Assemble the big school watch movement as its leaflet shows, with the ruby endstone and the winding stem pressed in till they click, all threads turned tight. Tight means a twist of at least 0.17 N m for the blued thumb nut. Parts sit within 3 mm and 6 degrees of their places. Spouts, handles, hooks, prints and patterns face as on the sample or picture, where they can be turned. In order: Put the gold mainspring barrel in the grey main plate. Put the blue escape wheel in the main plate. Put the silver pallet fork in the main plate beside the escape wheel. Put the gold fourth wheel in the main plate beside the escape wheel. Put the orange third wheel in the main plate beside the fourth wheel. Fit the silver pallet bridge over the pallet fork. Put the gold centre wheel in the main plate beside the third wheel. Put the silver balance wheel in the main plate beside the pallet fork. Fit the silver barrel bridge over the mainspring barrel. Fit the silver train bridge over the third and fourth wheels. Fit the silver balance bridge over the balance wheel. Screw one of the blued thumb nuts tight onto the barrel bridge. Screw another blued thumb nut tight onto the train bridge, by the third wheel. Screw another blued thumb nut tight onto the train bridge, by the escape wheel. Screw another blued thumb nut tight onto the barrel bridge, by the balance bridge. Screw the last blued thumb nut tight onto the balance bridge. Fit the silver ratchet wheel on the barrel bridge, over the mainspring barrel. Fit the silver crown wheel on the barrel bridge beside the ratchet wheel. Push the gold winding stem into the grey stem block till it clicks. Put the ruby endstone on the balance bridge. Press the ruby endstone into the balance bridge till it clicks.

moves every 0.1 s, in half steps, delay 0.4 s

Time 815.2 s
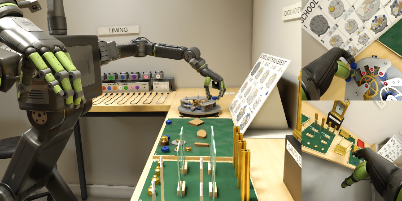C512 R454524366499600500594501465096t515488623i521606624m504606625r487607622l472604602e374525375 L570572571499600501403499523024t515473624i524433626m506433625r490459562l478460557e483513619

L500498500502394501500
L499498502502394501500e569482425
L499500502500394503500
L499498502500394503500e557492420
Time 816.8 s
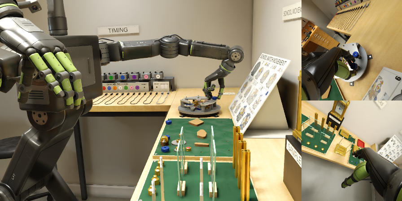C512 R454525366499600500594501465096t515488623i521606624m504606625r487607622l472604602e374525375 L570572571499600501582502442025t515473624i524433626m506433625r490460566l478461559e519511571

L499500502500508500500t500495500i500506500
L497498503500520500500t500499500i500502500m499500500
L497498503500550500500t500494498i499504498m500502499
L497500503500578500500t500489497i499506498m500504498r500500497l501499498e482468547
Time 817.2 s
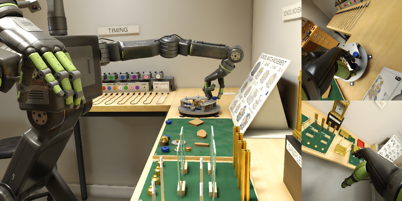C512 R454524366499600500594501465096t515488623i521606624m504606625r487607622l472604602e374525375 L570572571500600501581501442021t515471624i524436626m506435625r490460566l478461559e518511572

L499500502500592500500t500485495i499507497m500506497
L497498503501596498500r500500497l501499497
L497498503501596498500i499507498m500506498r500500497
L497498503500596500500l500500498e463486565
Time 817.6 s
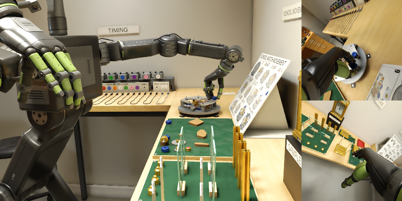C512 R454524366499600500594501465096t515488623i521606624m504606625r487607622l472604602e374525375 L570572571500600501563501422018t516470625i524438626m506437625r490460566l478461559e516507578

L497498503500594500500r500500497l500500498
L497498503498594499500l500500498
L497498503498594499500r500499497l500499498
L497498503500596500500
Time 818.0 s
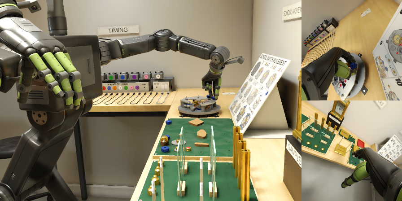C512 R454525366499600500594501465096t515488623i521606624m504606625r487607622l472604602e374525375 L570572571500600501495501400016t516469624i524439625m506438624r490460562l479460556e509503592

L499498504500596500500r500499498l500499498
L499498504500594500500
L499498504498592499500r500499498l500499498
L500498503498590499500
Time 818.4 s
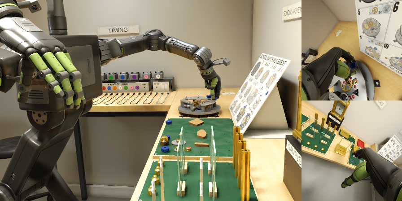C512 R454524366499600500594501465096t515488623i521606624m504606625r487607622l472604602e374525375 L570572570501600500438501421016t516469624i524439625m506438625r490460559l478459554e500504604

L500498503498582499500
L500498503498574499500t496486496i498508497r499499499
L500498503498550499500
Lt493487496
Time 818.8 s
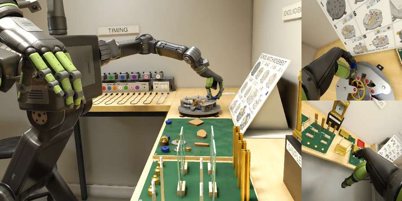C512 R454524366499600500594501465096t515488623i521606624m504606625r487607622l472604602e374525375 L570572571500600501401500490016t518469624i525438626m506438625r490458557l478458551e485510617

L502496504499504502500
hold
hold
L502494504498496499500t495488497i499506499
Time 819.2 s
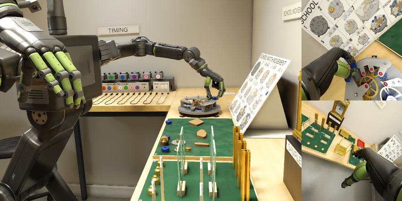C512 R454524366499600500594501465096t515488623i521606624m504606625r487607622l472604602e374525375 L570572570500600501406500533015t520468624i524439625m506438625r490458556l478458551e483512619

L502490504500490500500t498495498i500503499m500503499
L502484504500480500500t501500500i500499500m500499500
L502480504499466502500t501503500i500497500m500498500
L501482506499444502500t500503500i499496500m500497500
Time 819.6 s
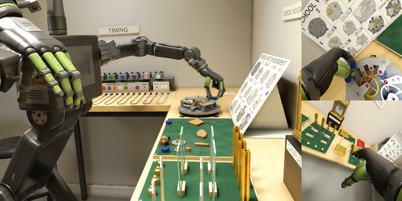C512 R454524366499600500594501465096t515488623i521606624m504606625r487607622l472604602e374525375 L569572570500600501406499535015t517469624i524439625m506437625r489457556l478458551e483512619

L499492502500424500500i500496500r500500501l500500501
L500498500500412500500t499502500i500497500r500500503l501502503
L501500498500404500500t498501500i500498500r501503505l501502506
L500500500500400500500t498501500r500502506l500501503e565478445
